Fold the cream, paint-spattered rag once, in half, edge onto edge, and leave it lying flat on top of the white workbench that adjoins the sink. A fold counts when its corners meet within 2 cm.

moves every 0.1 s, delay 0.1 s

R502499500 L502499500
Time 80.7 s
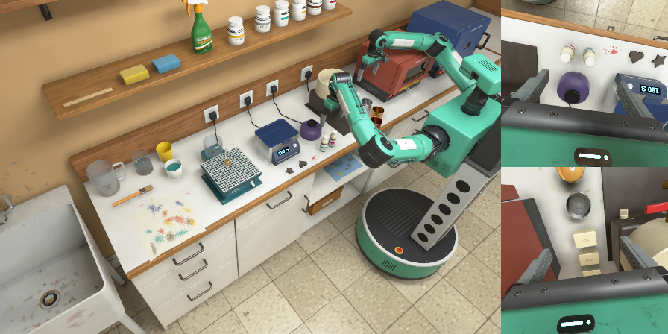C549 R657756638501600500418500443110e746720659 L595756547501600499418500443110e615712457

R503491495
R504478487e498486492
R506465479e500470485
R508459472e500467482
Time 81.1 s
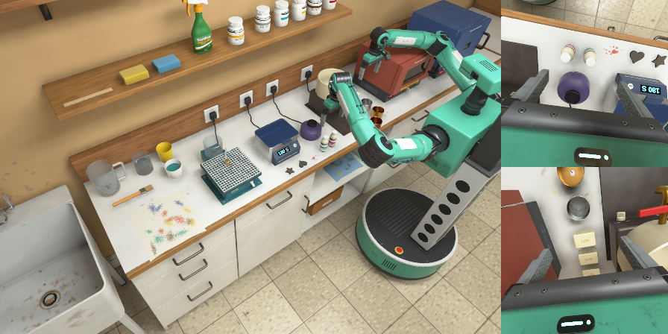C549 R658750634501600500418500443110e746717657 L596756547501600499418500443110e615712457

R509456468e502464478
R509458466e502465476
R510459465e500469477
R510462463e501469475
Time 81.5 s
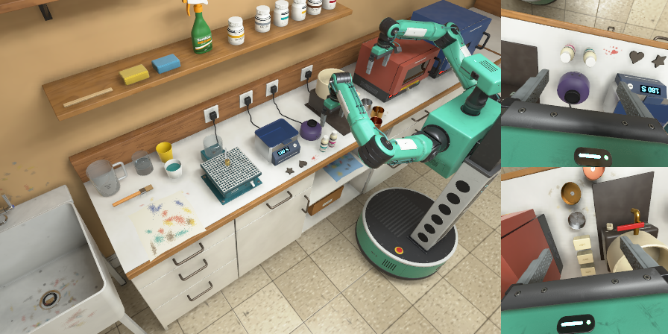C549 R661733621500600500418501443110e747702649 L596756547501600499418500443110e615712457

R511464461e502469473 L501499499
R511466458e500474473 L501499499
R511470460e498481477
R510476465e497486481
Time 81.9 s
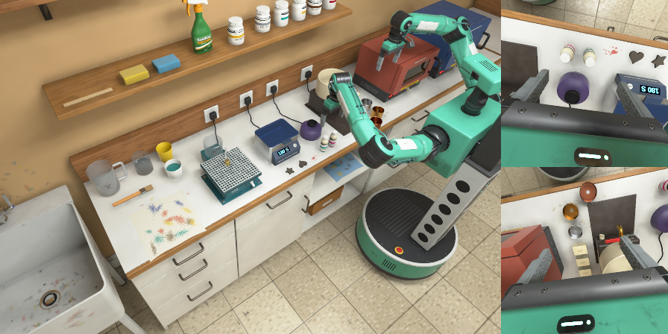C549 R665718605500600500418500443110e748690638 L595756546501600499418500443110e615712457

R507485476
R504493489
hold
hold
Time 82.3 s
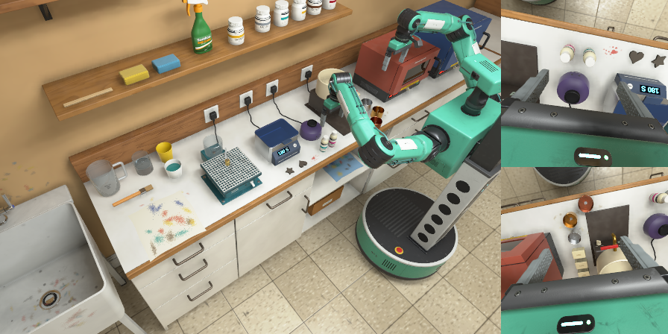C549 R667713596500600500418500443110e748685632 L595756547501600499418500443110e615712457

hold
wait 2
R503499499
hold
hold
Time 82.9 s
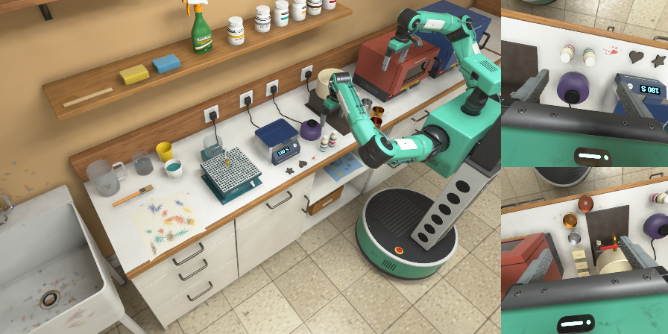C549 R667713596500600500418500443110e748685633 L595756547501600499418500443110e615712457

R503499500
L500498500
R502499500 L494497500502500502500
L482496500505501504500e500503497
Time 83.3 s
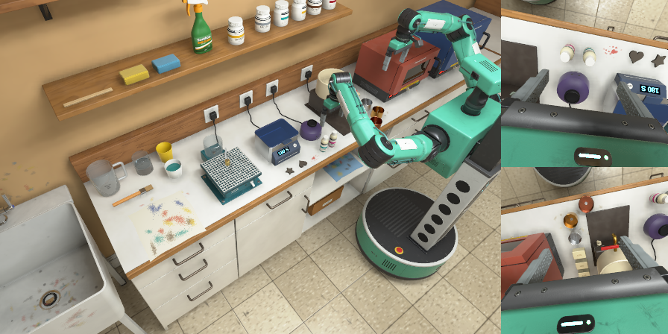C549 R667713596500600500418500443110e748685633 L595755547501600499418500443110e615712457

L468493500507502507500e500505495
L453490498509503511500e500507494
L440487494510504515500e500511491
L427484487510504518500e500514490
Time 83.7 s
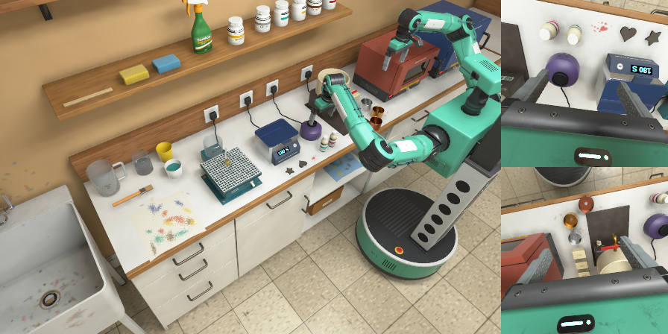C549 R667713596500600500418500443110e748685633 L579753546489599511416496445110e615715455

L416482478509505522500e500516489
L406480466505505526500e500518488
L400479452501504529500e499521489
L397480436495504531500e498523490
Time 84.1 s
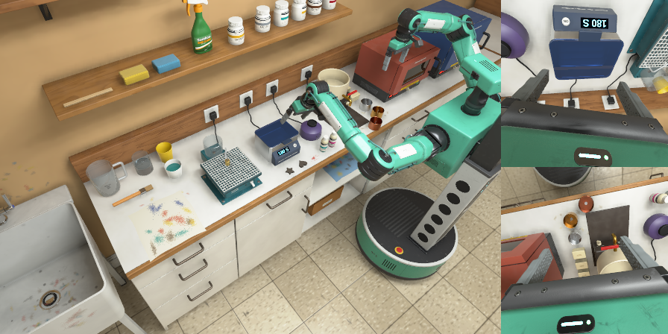C549 R667713596500600500418500443110e748685633 L542746535460589522417475450110e615721450

L399483422488504532500
L404487409481503532500
L413492400474501530500e496528494
L425496395467500526500e494528498
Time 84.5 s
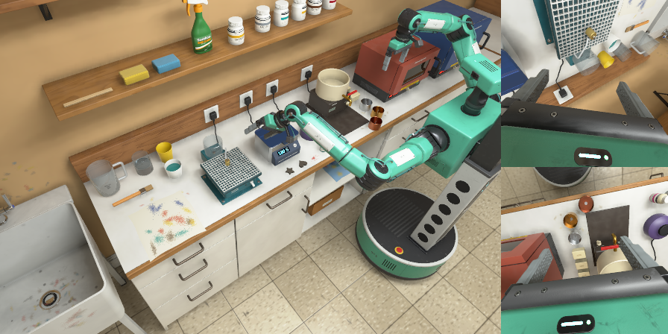C549 R667713596500600500418500443110e748685633 L501741502427568511434434465110e614731446

L438501394461500522500e493528500
L450506397456500517500e493526502
L461509403453499511500e491524506
L472510412451499506500e489523508
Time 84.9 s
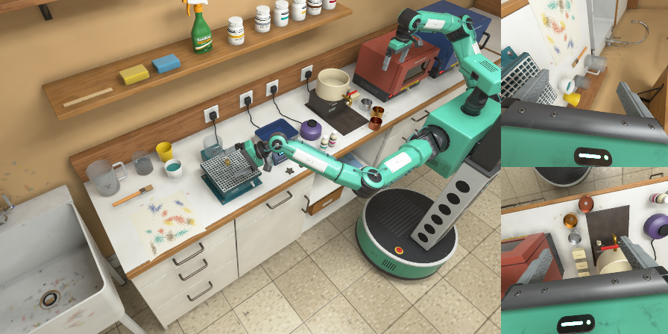C549 R667713596500600500418500443110e749685633 L476742459411543481455412512110e612742445

L480511424451499501500e491522510
L487512436453500497500e490520510
L491512447455500495500e491517511
L495510458459500493500e491515512
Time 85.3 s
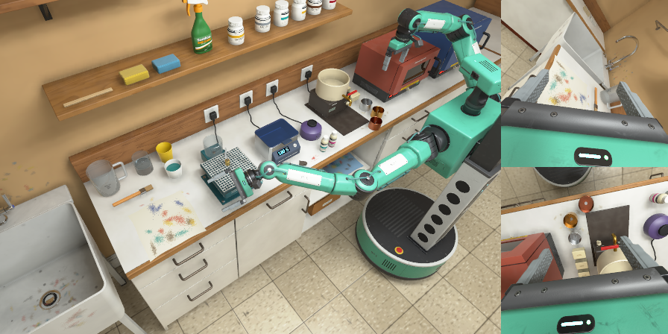C549 R667713596500600500418500443110e749685633 L467748429411522460455439566110e609750448

L497509467464500492500
L499507474469500492500
L500506482474500493500
L501504488481500494500
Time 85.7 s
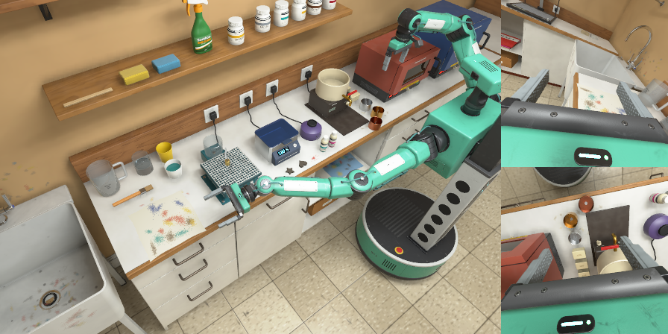C549 R667713596500600500418500443110e749685633 L465752416412510453452484586110e606754452

L502502492488500496500
L503500496494500498500
hold
hold
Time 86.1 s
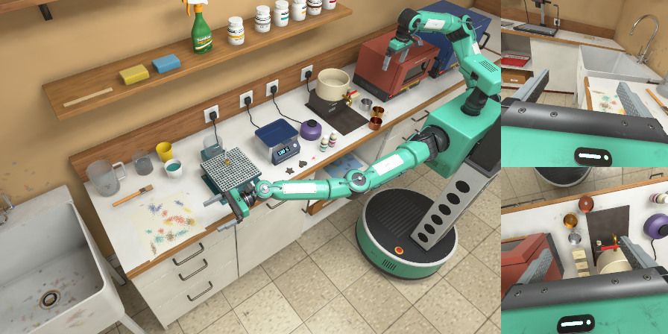C549 R667713596500600500418500443110e749685633 L465753413413507451451500587110e605756454

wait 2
L504498500
L505497501
L505496500
hold
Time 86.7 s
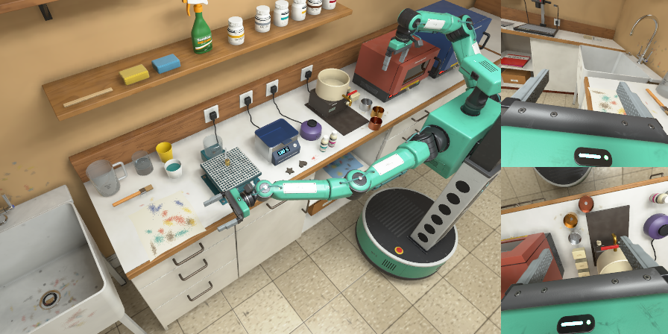C549 R667713596500600500418500443110e749685633 L465753414413507451451500587110e606755453

hold
L503499501
R502501499 L503501501
R502506499e497508498 L504505500e499508501
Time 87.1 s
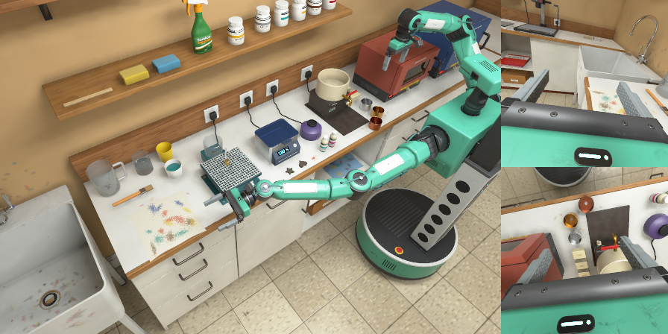C549 R667713596500600500418500443110e749685633 L465753414413507451451500587110e606755452

R502513500e497515498 L503512500e499516501
R501520500e497521499 L503519500e499522501
R501525500e497523500 L503524500e499523501
R502526500e497525501 L503526500e499524501
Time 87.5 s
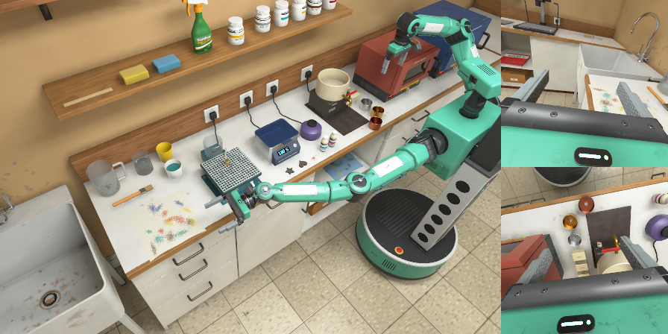C549 R667718596500600500418500443110e749690633 L465758414413507451451500587110e606760452

R502523500e497523500 L503522500e499524502
R502520500e497522498 L503519500e499523502
R502519499e497521498 L503519500e499523502
R502519499e497521498 L503520500e499523502
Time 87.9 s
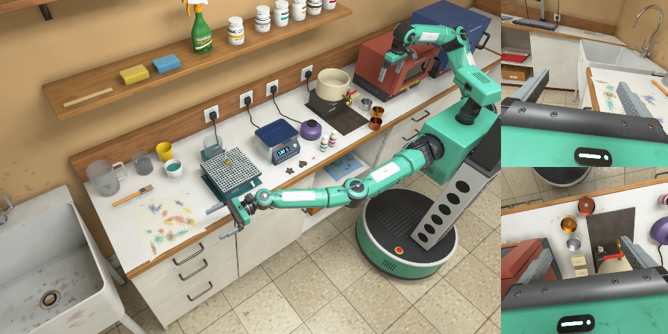C549 R667729596501600500418500443110e749700634 L465768414413507451451500587110e606769452

R501519500e497521498 L503519500e499523502
R501519500e497522498 L503518500e499524502
R502521500e497522498 L503519500e499524502
R502521499e497522499 L503520500e499525502
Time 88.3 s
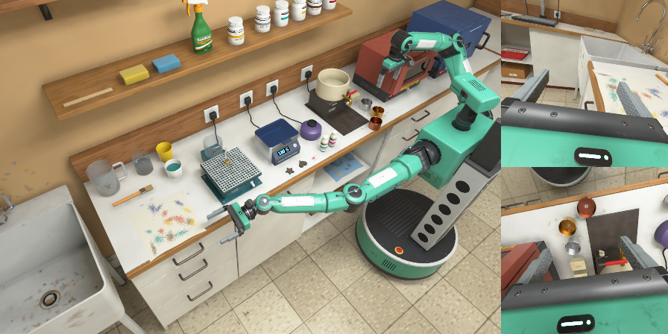C549 R667737596500600500418500443110e749709634 L465777414413507451451500587110e606777452

R502521500e497522499 L503520500e499524502
R501517500e497521497 L502516500e498524503
R502512500e497518495 L502511500e498522504
hold
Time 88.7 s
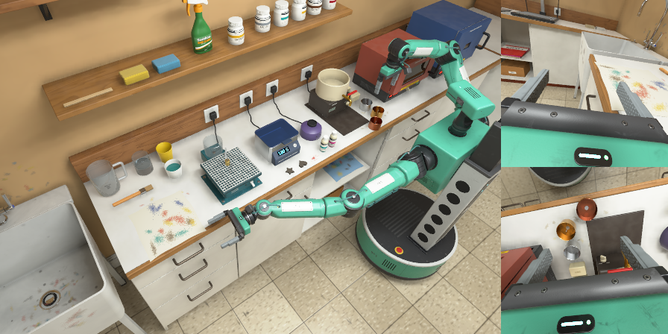C549 R667746596500600500418500443110e749718634 L465786414413507451451500587110e606787452

hold
hold
hold
L502500500
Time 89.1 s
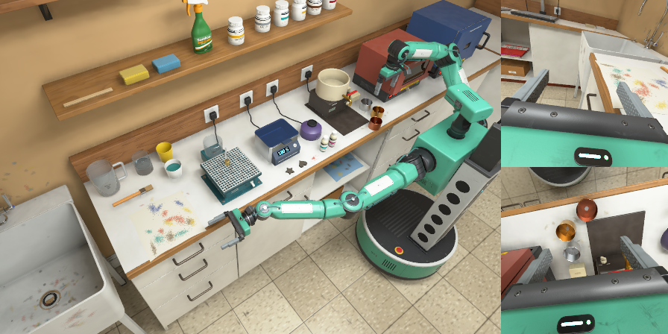C549 R667747596500600500418500443110e749720633 L466787414413507451451500587110e606789452

R501501500 L502500500
R501505499e497506499 L503504500e499507502
R502511500e497513498 L503511500e499514501
R501516500e497519498 L502516500e499520502
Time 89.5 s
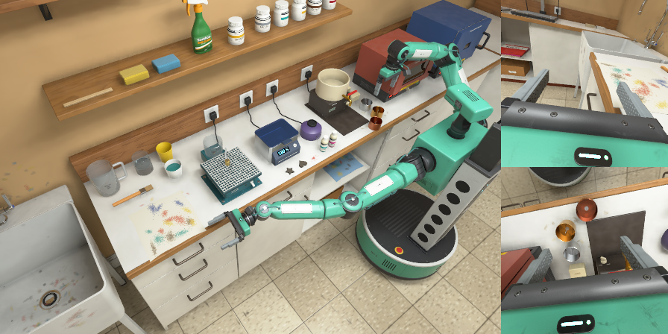C549 R667748596500600500418500443110e749721633 L465788414413507451451500587110e606790452

R501515500e497517498 L502514500e499519502
R502509499e497510498 L503507500e499512502
L503501500
hold
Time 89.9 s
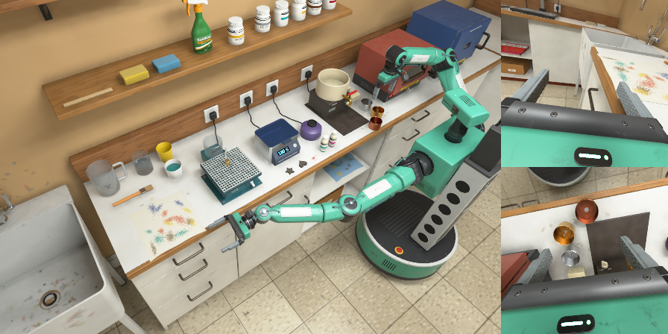C549 R667754596501600500418501443110e748727633 L465794414413507451451500587110e606796452

hold
hold
L499501499499500501500
L497503499498499501500
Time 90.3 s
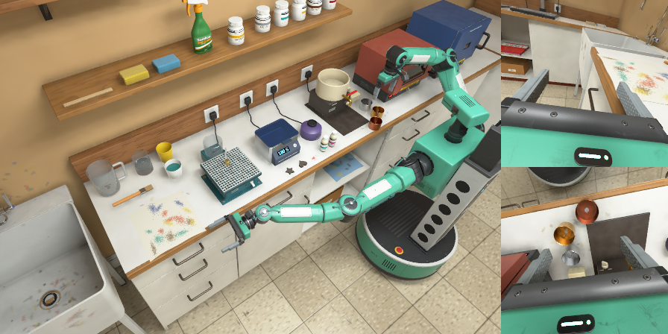C549 R667754596500600500418500443110e749727633 L465794414413507451451500587110e606796452

L495507499498499500500
L495507499498498500500
L497506497498498501500
L497506501498498501500
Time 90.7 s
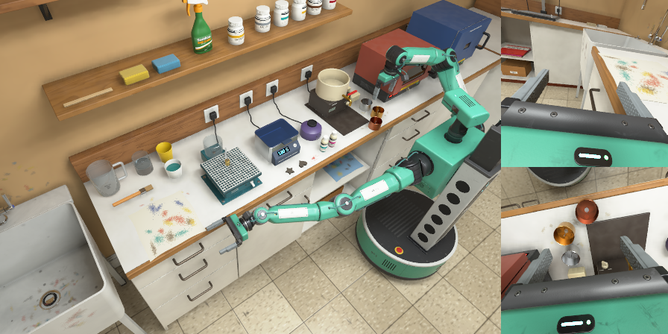C549 R667754596500600500418500443110e749727633 L463796413414506450450502587110e601801460

L498504503498499500500
hold
hold
L504498499500500500500
